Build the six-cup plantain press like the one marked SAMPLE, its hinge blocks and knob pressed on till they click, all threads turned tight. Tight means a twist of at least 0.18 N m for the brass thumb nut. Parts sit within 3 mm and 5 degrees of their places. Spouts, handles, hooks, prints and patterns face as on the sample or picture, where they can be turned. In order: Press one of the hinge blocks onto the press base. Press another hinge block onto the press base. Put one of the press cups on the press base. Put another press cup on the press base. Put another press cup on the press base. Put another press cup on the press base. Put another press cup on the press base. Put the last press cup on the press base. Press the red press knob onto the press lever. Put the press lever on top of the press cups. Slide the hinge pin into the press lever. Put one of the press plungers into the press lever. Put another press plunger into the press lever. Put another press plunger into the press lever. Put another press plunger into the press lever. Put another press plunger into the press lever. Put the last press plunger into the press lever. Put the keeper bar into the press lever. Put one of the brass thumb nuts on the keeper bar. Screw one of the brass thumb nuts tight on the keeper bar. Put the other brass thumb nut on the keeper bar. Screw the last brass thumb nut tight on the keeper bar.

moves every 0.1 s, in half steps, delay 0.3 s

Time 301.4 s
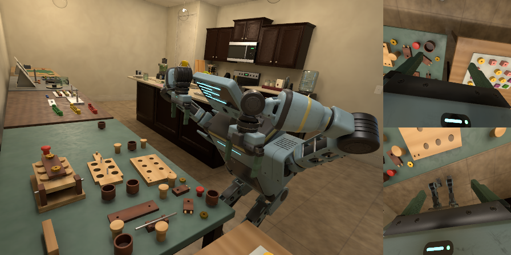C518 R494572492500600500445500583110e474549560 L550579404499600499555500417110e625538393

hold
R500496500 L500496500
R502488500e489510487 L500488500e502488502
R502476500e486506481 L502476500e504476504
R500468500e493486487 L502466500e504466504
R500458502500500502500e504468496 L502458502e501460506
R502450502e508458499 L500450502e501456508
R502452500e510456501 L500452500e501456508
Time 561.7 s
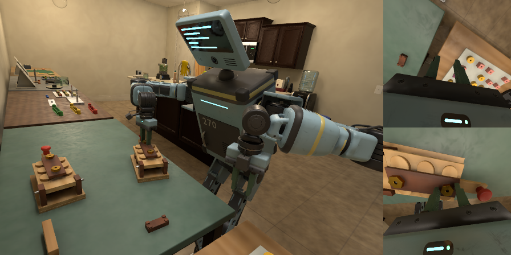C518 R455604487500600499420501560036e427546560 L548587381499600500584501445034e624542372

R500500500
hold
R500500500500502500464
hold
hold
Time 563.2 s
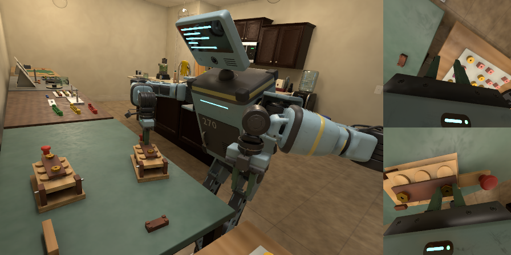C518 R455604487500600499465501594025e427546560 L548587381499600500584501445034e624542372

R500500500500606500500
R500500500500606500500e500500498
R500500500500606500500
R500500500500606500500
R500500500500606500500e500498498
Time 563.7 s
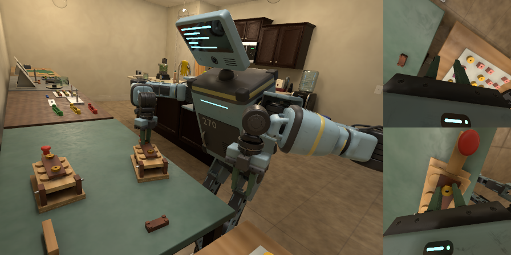C518 R455604487500600499560501580025e427547560 L548587381499600500584501445034e624542372

R500500500500606500500
R500500500500606500500
R500500500500606500500
R500500500500606500500e498498504
R500500500500606500500
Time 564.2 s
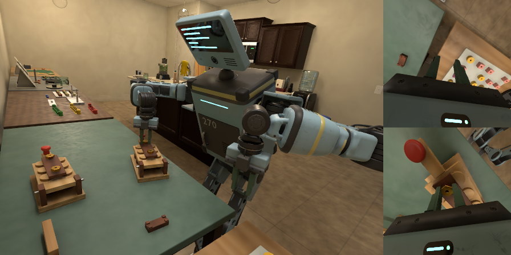C518 R455604487500600499600500492025e427546560 L548587381499600500584501445034e624542372

R500500500500606500500
R500500500500606500500
R500500500500606500500e500498504
R500500500500606500500
R500500500500606500500
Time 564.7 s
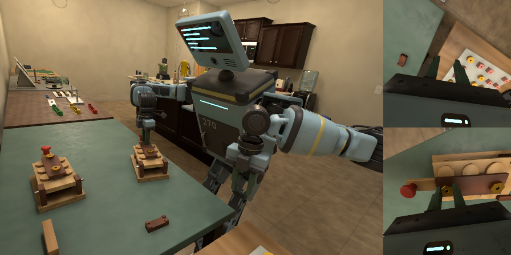C518 R455604487500600500546500411025e427547560 L548587381499600500584501445034e623542372

R500500500500606500500e500500502
R500500500500606500500
R500500500500590500500
R500500500500548500500
R500500500500514500500
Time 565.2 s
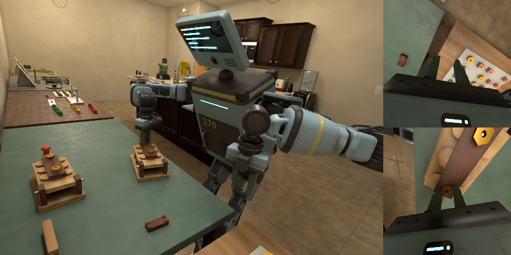C518 R455604487500600500450500413025e427548560 L548587381499600500584501445034e624542372

hold
hold
R500500500500500500511
hold
hold
hold
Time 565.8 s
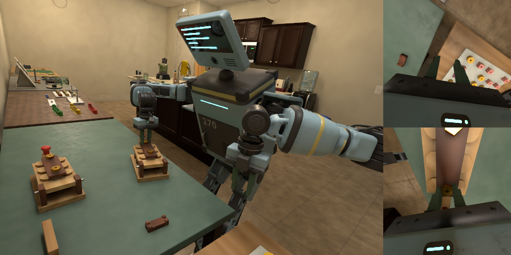C518 R455604487500600499425500433025e427548560 L548587381499600500584501445034e624542372

R500500500500482500500
R500500500500440500500
R500500500500404500500e500492498
R500500500500392500500
R500500500500390500500
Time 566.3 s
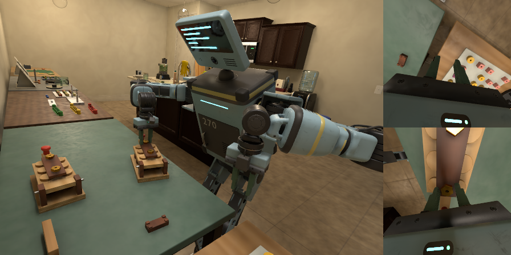C518 R455604487500600499427500432036e427548560 L548587381499600500584501445034e624542372

R500500500500390500500
R500500500498390500500e500494504
R500500500498390500500
R500498500500390500500
R500498500500390500500
